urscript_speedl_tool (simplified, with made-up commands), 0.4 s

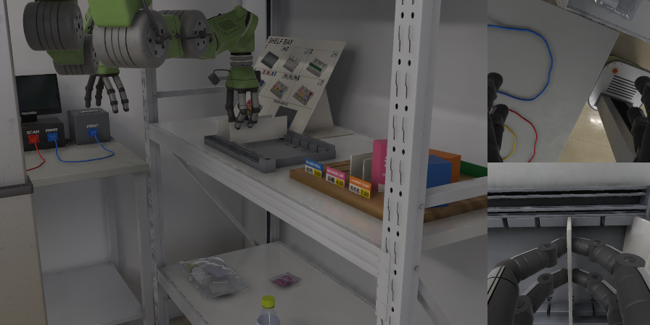R -5 293 1440, 1 100 0, -47 1 88, 0, tips 18 -5 145, 18 8 145, -18 7 145, -18 -5 145. L -414 278 1660, 0 100 0, 72 0 -69, 126, tips 18 74 147, 18 -74 147, -18 -74 147, -18 74 147. Base. Camera 359, 0 27 96, 100 1 0

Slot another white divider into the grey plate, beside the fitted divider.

right: speedl(in_tool([0.001, 0.002, 0.022, 0.00, 0.00, 0.00]), a=5)
right: rq_move(255)
right: set_thumb([0.000, 0.000, 0.000])
right: set_index([0.000, 0.000, 0.000])
right: set_middle([0.000, 0.000, 0.000])
right: set_ring([0.000, 0.000, 0.000])
left: speedl(in_tool([0.000, 0.000, 0.000, 0.00, 0.00, 0.00]), a=5)
left: rq_move(0)
left: set_thumb([0.000, 0.000, 0.000])
left: set_index([0.000, 0.000, 0.000])
left: set_middle([0.000, 0.000, 0.000])
left: set_ring([0.000, 0.000, 0.000])
set_base([0.000, 0.000, 0.000])
